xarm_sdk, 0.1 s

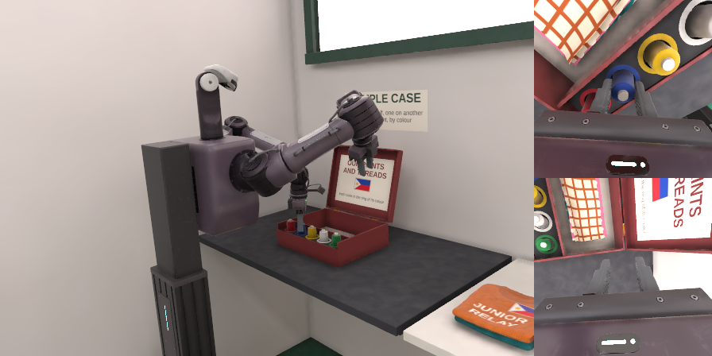R 578 -168 324, 42 25 -87, 90 -2 43, 36. L 454 62 91, 0 1 -100, -72 -69 0, 32. Base. Camera -653 -1185 653, 60 78 -21, 78 -62 -8
right.set_servo_cartesian([577.6, -168.0, 324.3, 154.0, -13.4, 95.4])
right.set_gripper_position(274)
left.set_servo_cartesian([454.3, 62.4, 90.8, -179.8, 0.2, -46.1])
left.set_gripper_position(245)
base.move(0.0, 0.0, 0.0)

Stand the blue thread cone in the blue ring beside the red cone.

right.set_servo_cartesian([577.6, -167.8, 324.3, 154.0, -13.4, 95.4])
left.set_servo_cartesian([454.8, 62.8, 88.9, -179.8, 0.2, -46.1])
left.set_gripper_position(361)
base.move(0.2, 0.0, 0.0)
